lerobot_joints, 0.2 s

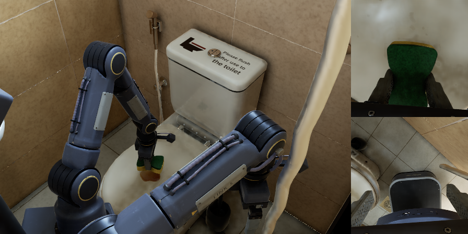R joints -45 40 -16 50 -7 102 32, 475 18 964, 0 0 -100, 0 -100 0, 110. L joints 48 28 -7 119 -26 18 -44, 254 463 549, 0 0 -100, -24 -97 0, 45. Torso joints 278. Camera 306 -383 1662, 4 69 -72, 100 -7 -2
{"right_j1.pos": -45.5, "right_j2.pos": 40.3, "right_j3.pos": -15.8, "right_j4.pos": 50.1, "right_j5.pos": -6.9, "right_j6.pos": 101.6, "right_j7.pos": 31.6, "right_grip.pos": 100, "left_j1.pos": 48.0, "left_j2.pos": 28.0, "left_j3.pos": -7.2, "left_j4.pos": 119.3, "left_j5.pos": -26.3, "left_j6.pos": 18.2, "left_j7.pos": -43.8, "left_grip.pos": 41, "t1.pos": 278.3}

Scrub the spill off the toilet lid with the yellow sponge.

{"right_j1.pos": -45.5, "right_j2.pos": 40.3, "right_j3.pos": -15.8, "right_j4.pos": 50.1, "right_j5.pos": -6.9, "right_j6.pos": 101.6, "right_j7.pos": 31.6, "right_grip.pos": 100, "left_j1.pos": 47.2, "left_j2.pos": 33.4, "left_j3.pos": -9.3, "left_j4.pos": 119.7, "left_j5.pos": -29.4, "left_j6.pos": 12.5, "left_j7.pos": -44.3, "left_grip.pos": 39, "t1.pos": 278.2}
